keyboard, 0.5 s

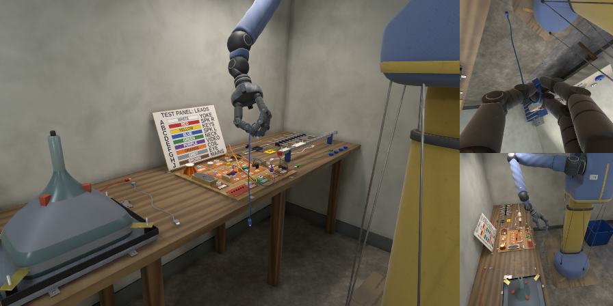R 85 198 917, 20 73 -65, 93 -35 -10, 0, tips 0 -11 175, 15 14 178, -15 -1 173. Base. Camera 1232, 0 29 96, 100 0 0

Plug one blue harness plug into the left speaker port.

> d14 f80 w67 i12 q17 j7 thumb 0 2 -1 index 0 3 2
